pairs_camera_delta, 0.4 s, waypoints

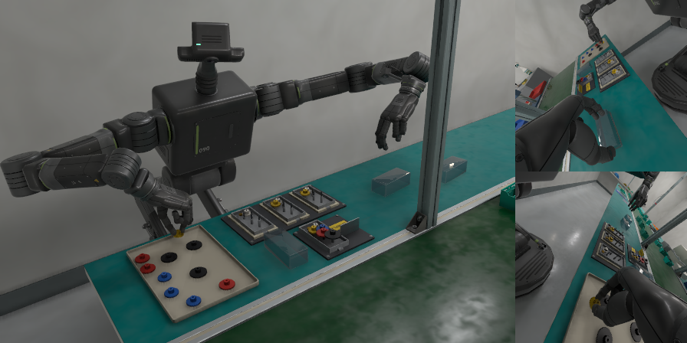R -193 141 1176, 6 90 43, 92 -22 33, 1, tips 15 33 124, 17 55 126, 7 43 68, -10 40 61, -21 39 55. L 384 -88 1382, 6 90 43, 74 -33 59, 59, tips 15 -10 125, 24 -84 125, 6 -84 125, -10 -40 66, -21 -39 60. Base. Camera 661, -7 -90 -43

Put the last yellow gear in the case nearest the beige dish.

R: position x=+82 y=-37 z=+28 rotation rx=+0.0 ry=+0.1 rz=-0.1 grip=-1 thumb thumb_x=+0 thumb_y=+5 thumb_z=-1 index index_x=+0 index_y=-4 index_z=-2 middle middle_x=+0 middle_y=+0 middle_z=-1 ring ring_x=+0 ring_y=+1 ring_z=-1 little little_x=+0 little_y=+0 little_z=+0 | L: position x=+0 y=+0 z=+0 grip=+1 thumb thumb_x=+0 thumb_y=+0 thumb_z=+0 index index_x=+0 index_y=+1 index_z=+0 middle middle_x=+0 middle_y=+0 middle_z=+0 ring ring_x=+0 ring_y=+0 ring_z=+0 little little_x=+0 little_y=+0 little_z=+0 | base forward=+0 left=+0 turn_left=+0.0
